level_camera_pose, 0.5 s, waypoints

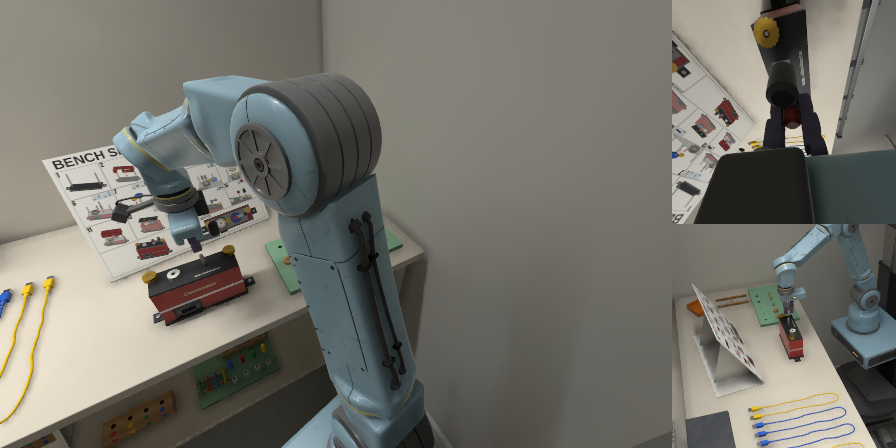R -278 379 411, -1 100 0, 49 1 -87, 15. Base. Camera 549, 0 64 77, 100 0 0
R430595353499600500549501413015 B500500500

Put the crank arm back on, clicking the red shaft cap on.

R430604353499600500549501413005
